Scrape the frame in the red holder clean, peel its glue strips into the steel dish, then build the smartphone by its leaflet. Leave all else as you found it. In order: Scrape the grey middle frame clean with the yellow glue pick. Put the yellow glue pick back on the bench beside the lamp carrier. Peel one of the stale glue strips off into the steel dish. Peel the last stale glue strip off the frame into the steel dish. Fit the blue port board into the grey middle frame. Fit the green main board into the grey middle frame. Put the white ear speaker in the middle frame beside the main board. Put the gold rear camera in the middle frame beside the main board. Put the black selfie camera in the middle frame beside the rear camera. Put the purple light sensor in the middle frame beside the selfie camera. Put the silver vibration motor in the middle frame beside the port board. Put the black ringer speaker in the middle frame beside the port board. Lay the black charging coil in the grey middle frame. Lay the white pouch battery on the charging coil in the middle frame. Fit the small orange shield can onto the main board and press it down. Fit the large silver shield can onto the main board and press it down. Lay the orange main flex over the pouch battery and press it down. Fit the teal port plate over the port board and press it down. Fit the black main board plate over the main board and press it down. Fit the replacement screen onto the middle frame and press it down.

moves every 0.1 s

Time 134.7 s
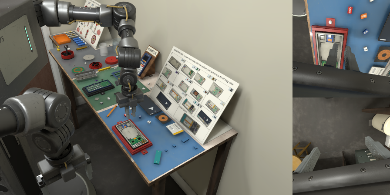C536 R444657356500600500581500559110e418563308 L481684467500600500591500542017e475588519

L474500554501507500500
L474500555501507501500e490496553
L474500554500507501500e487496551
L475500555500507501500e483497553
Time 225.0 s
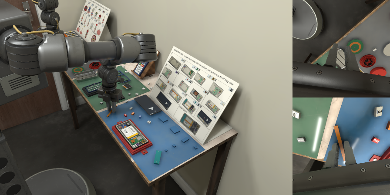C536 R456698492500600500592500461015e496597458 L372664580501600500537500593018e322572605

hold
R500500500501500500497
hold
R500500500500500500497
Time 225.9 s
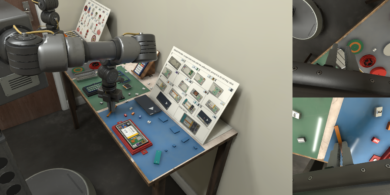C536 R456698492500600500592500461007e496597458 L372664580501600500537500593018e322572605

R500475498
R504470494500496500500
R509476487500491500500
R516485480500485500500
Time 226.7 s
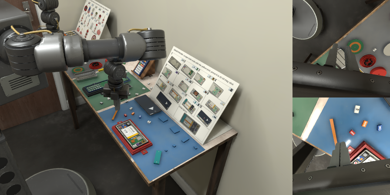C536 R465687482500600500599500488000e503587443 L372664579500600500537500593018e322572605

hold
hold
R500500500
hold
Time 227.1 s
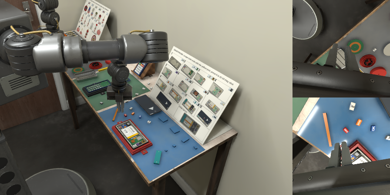C536 R470687478500600500600500500004e504586439 L372664580501600500537500593018e322572605

hold
R489502506500506500510
R478504511500511500514
R476511513500511500500
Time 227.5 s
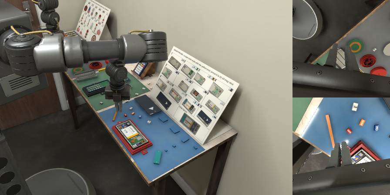C536 R466687480500600500600500493004e503588443 L372664579500600500537500593018e322572605

R483515510500508499500
R491513505
R497506501500502500500
hold
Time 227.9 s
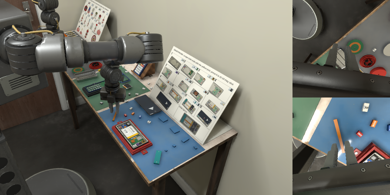C536 R462692483500600500599500485018e501592448 L372664580501600500537500593018e322572605

hold
hold
hold
hold
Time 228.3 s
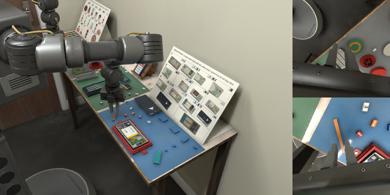C536 R462692483500600500599500485018e501592448 L372664580501600500537500593018e322572605

hold
R501507504500500500497
R501513508
R500516508
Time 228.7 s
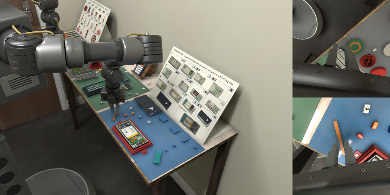C536 R462694484500600500599500485015e501594449 L372664579501600500537500593018e322572605

R500513504
R500508501
hold
hold
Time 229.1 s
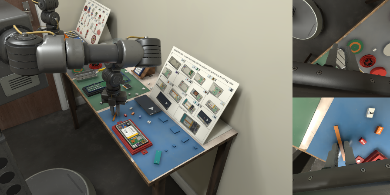C536 R462698485500600500599500485015e500597450 L372664580501600500537500593018e322572605

R500500500500500500497
hold
hold
R500500499500500500497
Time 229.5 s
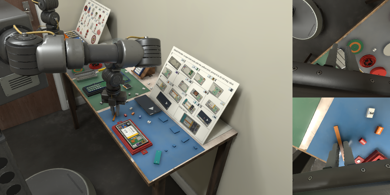C536 R462698485500600500599500485012e500597450 L372664580501600500537500593018e322572605

hold
R500500500500500500497
hold
hold
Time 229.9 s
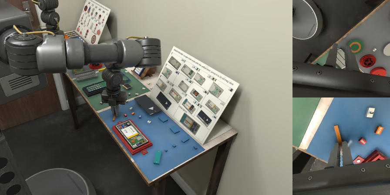C536 R462698485500600500599500485007e500597450 L372664580501600500537500593018e322572605

hold
hold
R500488499
R501477499
R505471496500497500500
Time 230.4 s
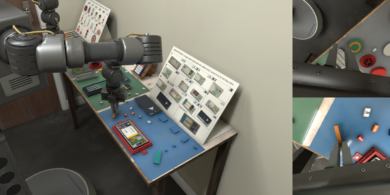C536 R462692485500600500599500485007e500594449 L372664580500600500537500593018e322572605

R510475491500493500500
R517484485500488500500e509482479
R523493480500484500500e510487472
R526499476500481500500e510491467
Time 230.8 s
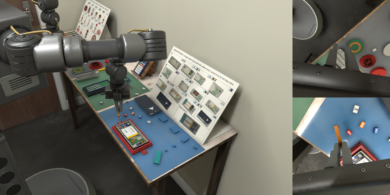C536 R469687479500600500600500502007e504587442 L372664580501600500537500593018e322572605

R527500475500480500500
R526500473500481500500
R525500472500481500500
R524501469500481500500
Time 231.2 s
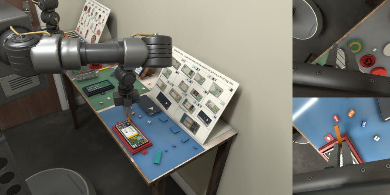C536 R479687468500600500596500528007e507585427 L372664580501600500537500593018e322572605

R521500468500481500500
R511500464500482500500
R501500462500484500500
R495505467500488500500
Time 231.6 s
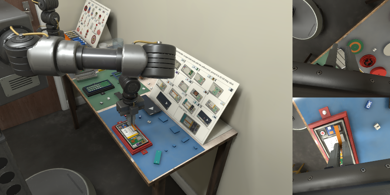C536 R483687456500600500588500547007e507584411 L372664580501600500537500593018e322572605

R494509478500492500500
R496508489
hold
hold
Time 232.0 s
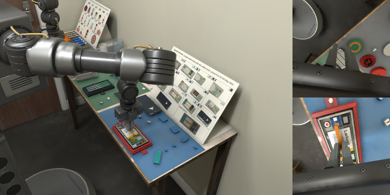C536 R481689451500600500584500554007e507586406 L372664580500600500537500593018e322572605

hold
hold
R501505500500499500500
R501510500
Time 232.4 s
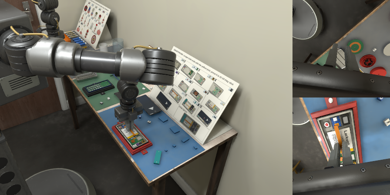C536 R481690450500600500584500554007e507587406 L372664579501600500537500593018e322572605

R501511500
R500509500
R500505500
hold
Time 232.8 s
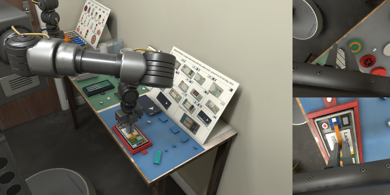C536 R481694451500600500584500554007e507589407 L372664579501600500537500593018e322572605

hold
R500500500500500500504
hold
hold
R499497500
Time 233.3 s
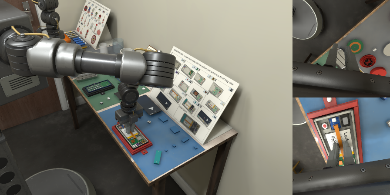C536 R482694451500600500584500554011e507589407 L372664580501600500537500593018e322572605

R500494500500501500503
R501493499500507500500
R502494497500516501506
R502496495500526501500
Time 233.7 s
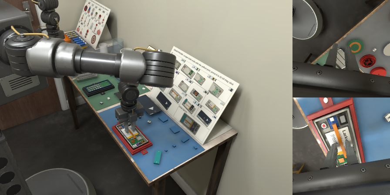C536 R482691450499600500591501542020e507588406 L372664580501600500537500593018e322572605

R503498494500533501505
R504499494500537501500
R504499494500538502505
R504499494500538502500
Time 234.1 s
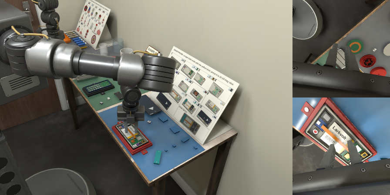C536 R483691448498600501600503495030e506588401 L372664580501600500537500593018e322572605

R504500494500538502506e498499487
R504500494500538501500e498499488
R504499494500538501505e498498488
R503499495501537501500
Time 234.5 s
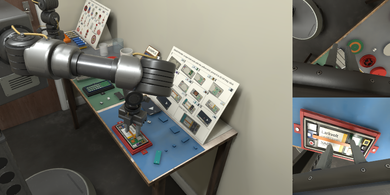C536 R485691446497600503588504452041e505588396 L372664580501600500537500593018e322572605

R503499495501536501504
R503500495500532501500
R503502495500526501500
R502506497500516501500
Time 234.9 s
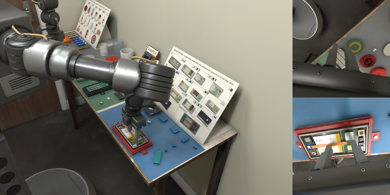C536 R486691443497600505557506418045e504589391 L372664579501600500537500593018e322572605

R501510499
R500512500
R500511500500500500500
R500511500
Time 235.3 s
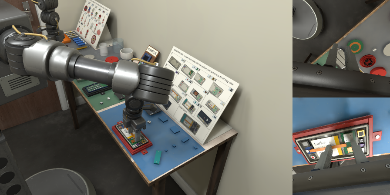C536 R486694443497600505554506416045e504591391 L372664580501600500537500593018e322572605

R500514500
R500515500
hold
R500514500499500501500
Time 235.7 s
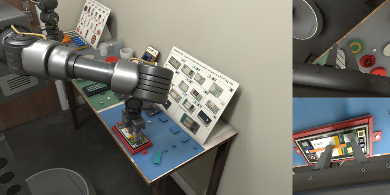C536 R486694443498600504555505416045e504591392 L371664579501600500537500593018e322572605

hold
R500514500500500501500
hold
hold
R500502500
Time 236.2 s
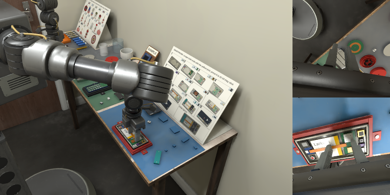C536 R486694443499600503555504416045e504591393 L371664579501600500537500593018e322572605

R501490499500499501500e500492496
R505482494500495501500e499484490
R510478488500491500496e497482482
R514485482500486499500
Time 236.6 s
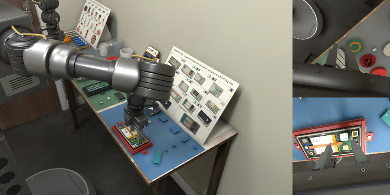C536 R489688441498600503561504421045e504587389 L372664580500600500537500593018e322572605

R518493478500482499494
R523499475499480499500
R524501475499480499500
R523501476499480499500
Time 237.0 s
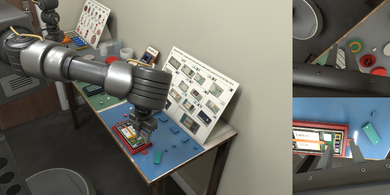C536 R497687431498600502579502439039e500585380 L372664579500600500537500593018e322572605

R522500476500480499496
R521499476500480499500
R522500475500480499500
R522500475499480499500
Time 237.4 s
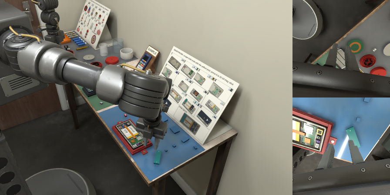C536 R505687422499600501593502463035e497585371 L372664579501600500537500593018e322572605

R521502476499481499500
R515508483499485499500
R509514490500491499497
R504512496
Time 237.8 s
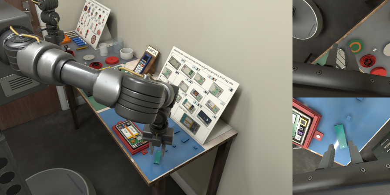C536 R511690416500600500598500479032e495585368 L372664579501600500537500593018e322572605

hold
hold
hold
hold
hold
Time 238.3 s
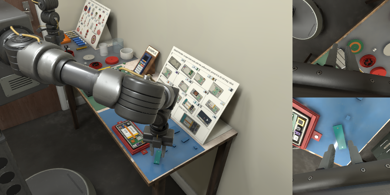C536 R511691415500600500598500479032e495586368 L372664579501600500537500593018e322572605

R501507504500500500497
R502514508
R502517507
R501514504
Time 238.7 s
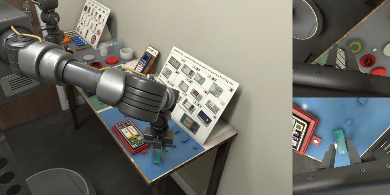C536 R511695417500600500598500480029e497587372 L372664579501600500537500593018e322572605

R500508501
hold
hold
R500500500500500500497
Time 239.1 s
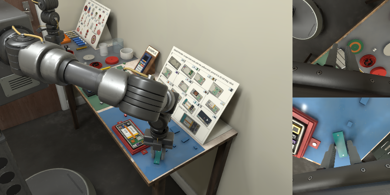C536 R511697418500600500598500479029e497588373 L372664579501600500537500593018e322572605

R500500500
hold
hold
R500500500500500500497
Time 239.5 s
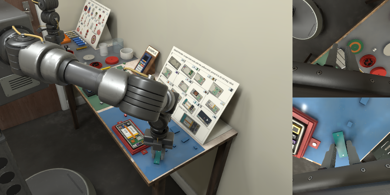C536 R511697418500600500598500479026e497588373 L372664580500600500537500593018e322572605

hold
R500500500500500500497
hold
R500500500500500500497
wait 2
R500487500
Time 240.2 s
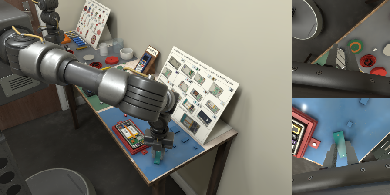C536 R511697418500600500598500480021e497588373 L372664579501600500537500593018e322572605

R499475501500501500500
R492470509500505500500
R484476517499509500500
R476486528499514500500
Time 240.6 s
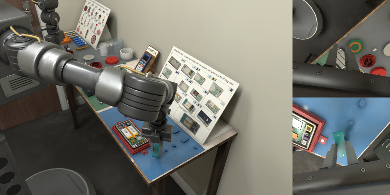C536 R509688420500600500597500474021e496585371 L372664579501600500537500593018e322572605

R471494536500518500500e513499529
R468500540500520500500e516499535
R470500541500521500500
R473500542500521501500
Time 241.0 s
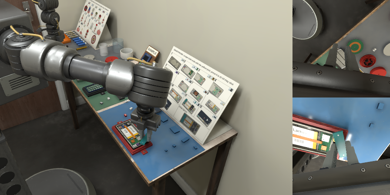C536 R497686435500600500587500451021e502585384 L372664580500600500537500593018e322572605

R477500543500521501500
R478500545500520500500
R476500544500520500500
R468500538500519500500e506503551
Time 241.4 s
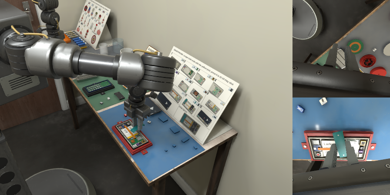C536 R489686452500600500571500429021e506587402 L372664580500600500537500593018e322572605

R460501529500518500500
R464504518500513500500
R474508510500509500500
R487507504
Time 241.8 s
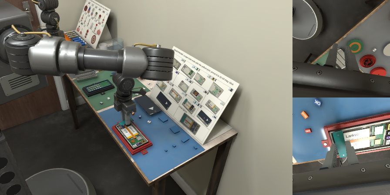C536 R477687461500600500557500418021e507590418 L372664580501600500537500593018e322572605

R495504501
hold
hold
hold
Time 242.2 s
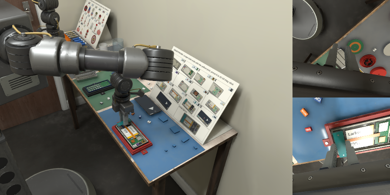C536 R474689461500600500555500416021e507591419 L372664579501600500537500593018e322572605

R501504499
R501508498500501500500
R501509498
R500508499
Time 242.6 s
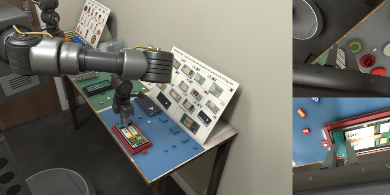C536 R475692461500600500554500416021e507593418 L372664579500600500537500593018e322572605

hold
hold
hold
R500500501500500500495
R499500502
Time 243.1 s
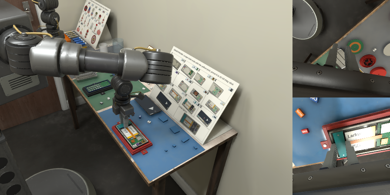C536 R475692461500600500554500416021e507594418 L372664580501600500537500593018e322572605

hold
R499500501500500500510
R500500500500500500504
hold
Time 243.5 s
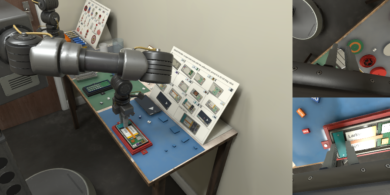C536 R474692461500600500554500416029e507594419 L372664580501600500537500593018e322572605

R500498500
R500495500500500500473
hold
hold
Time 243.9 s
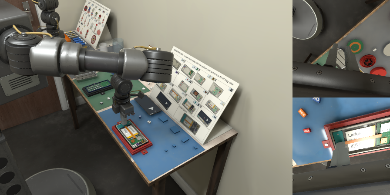C536 R474691461500600500554500416000e507593419 L372664580501600500537500593018e322572605

hold
hold
R500503500
R500506500
R500508500
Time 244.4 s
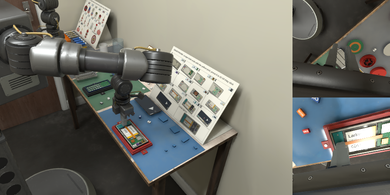C536 R474692461500600500554500416000e507594419 L372664580501600500537500593018e322572605

R500507500
R500507500
R500509500
R500509500
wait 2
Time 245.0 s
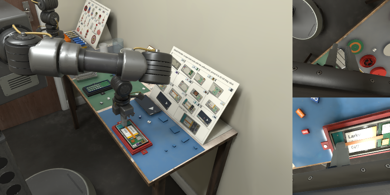C536 R474693461501600500554499416000e506594419 L372664579501600500537500593018e322572605

R499495501
R499483504500498501510
R497478519500487501508
R494482534500474500513e499485535
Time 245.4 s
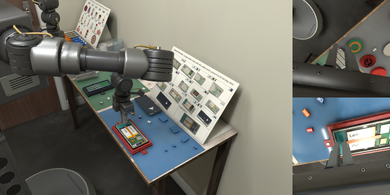C536 R474688464500600500559500419009e507591421 L372664579500600500537500593018e322572605

R491491545500465500500e495490548
R491497550500463500514e492494550
R491500552500462500500e488498551
R492500552500462500507e486498549
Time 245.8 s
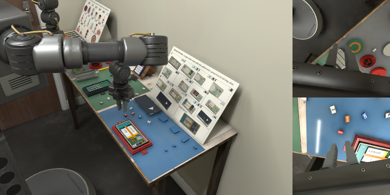C536 R471686482500600500589500455020e504589440 L372664580501600500537500593018e322572605

R491500552501462500500e484497547
R491500551501462500507e482495545
R491500551501462500500
R491499552500462500507
